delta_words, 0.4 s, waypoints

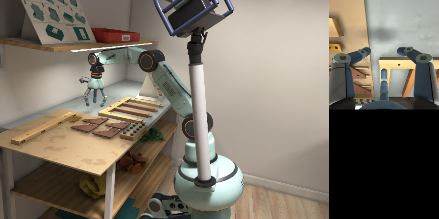R -347 468 1437, -2 100 1, 71 1 70, 69, tips 0 -43 147, 37 21 146, -37 21 147. Base. Camera 534, 4 31 95, 99 -12 0

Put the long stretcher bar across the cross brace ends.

R left 68 down 3 near 130 tipleft 1t500500500i500500500m500500500
